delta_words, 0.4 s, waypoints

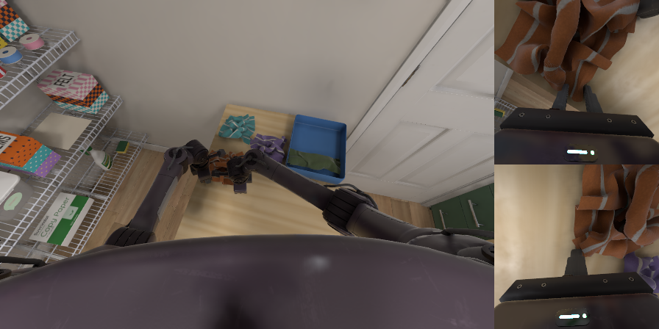R -23 780 337, 4 98 17, -3 -17 99, 0. L -175 780 370, 0 100 1, 33 1 -94, 30. Base. Camera 1554, 0 87 49, 100 0 0

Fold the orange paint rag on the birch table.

R down 1 L down 2 near 1 tipnear 1 close 4 B500500500
